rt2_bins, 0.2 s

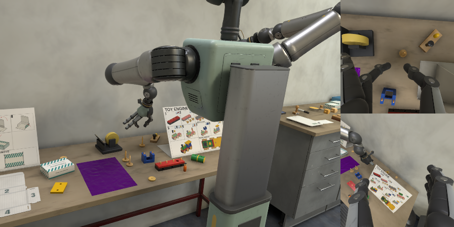R 432 -331 595, 79 38 -48, 57 -74 36, 126, tips 0 -75 145, 23 74 147, 0 74 147, -23 74 147. L 654 47 157, 38 1 -93, -1 -100 -1, 28, tips 0 24 145, 23 -101 131, 0 -22 146, -23 -103 129. Base. Camera -693 682 669, 82 -50 -28, -50 -86 7

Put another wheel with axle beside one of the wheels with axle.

0 128 128 128 128 128 128 0 128 128 128 128 128 128 128 128 128 128 128 128 146 114 111 127 122 134 199 128 128 128 128 128 128 128 128 128 128 128 128 128 128 128
